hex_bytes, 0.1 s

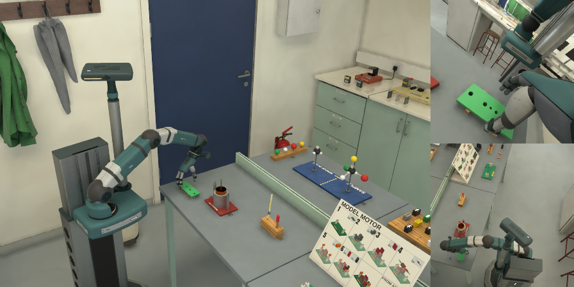R -142 1223 1915, 8 99 -11, -81 0 -58, 75, tips 16 1 125, 24 92 126, 6 92 126. Base. Camera 1281, 0 46 89, 100 -1 0

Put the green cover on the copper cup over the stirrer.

7FF804870800800800382800800800800800800800800800800800800
